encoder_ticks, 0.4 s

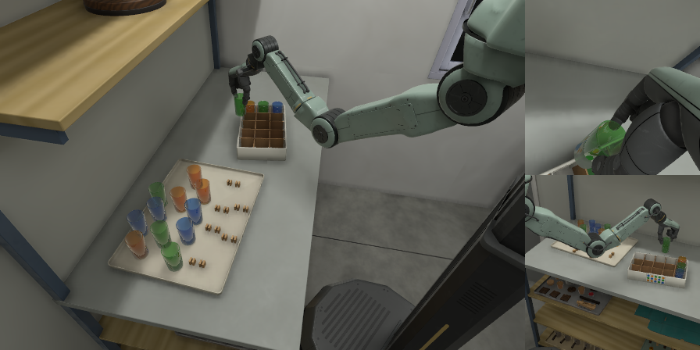R joints 6 44 76 0 -82 1, 830 -67 171, 2 0 -100, 99 -13 2, 26, tips 20 25 149, 20 85 150, 8 54 76, -13 51 68. Torso joints 632. Base. Camera -2 673 817, 50 -52 -69, -72 -70 1
2122,2552,2908,2043,1116,2059,26,20,25,149,20,85,150,8,54,76,-13,51,68,632,0,0,2048

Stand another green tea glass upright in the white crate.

2170,2566,2875,2072,1135,2016,11,20,37,147,21,72,147,8,54,76,-13,51,68,632,0,0,2048
